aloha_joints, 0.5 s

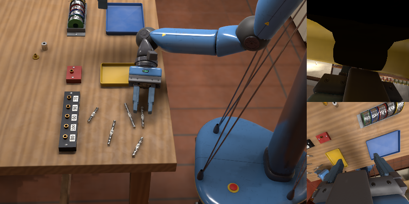R joints -22 44 64 0 -108 22, 631 4 191, 0 0 -100, 0 -100 0, 94. L joints -12 11 67 -61 -97 -73, 472 330 32, -4 89 -45, -100 -4 0, 32. Torso joints 771. Camera 420 1193 925, 2 -71 -71, -99 -8 6
[-0.210, 0.193, 1.167, -1.058, -1.694, -1.268, 0.34, -0.380, 0.772, 1.117, 0.000, -1.889, 0.381, 1.00, 0.771]

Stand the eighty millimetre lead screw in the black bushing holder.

[-0.206, 0.181, 1.139, -1.061, -1.638, -1.252, 0.34, -0.380, 0.772, 1.116, 0.000, -1.889, 0.380, 1.00, 0.771]
